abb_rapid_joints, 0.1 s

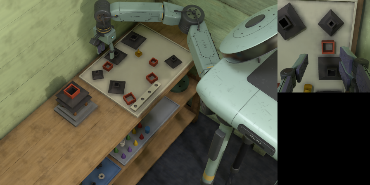R joints 38 100 -85 86 -80 95 -49, 788 59 892, 0 1 -100, 99 14 1, 52. Torso joints 612. Base. Camera -179 793 2247, 42 -41 -81, -70 -71 -1
MoveAbsJ [38.0,100.0,-85.0,86.3,-80.3,95.2,-48.6], vmax, fine, tool0;
g_MoveTo 52.1;
Set_torso [612.4];
Set_base [0.0,0.0,0.0];

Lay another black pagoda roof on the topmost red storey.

MoveAbsJ [41.9,98.9,-86.0,84.2,-81.6,94.8,-55.3], vmax, fine, tool0;
Set_base [0.0,-0.2,0.0];
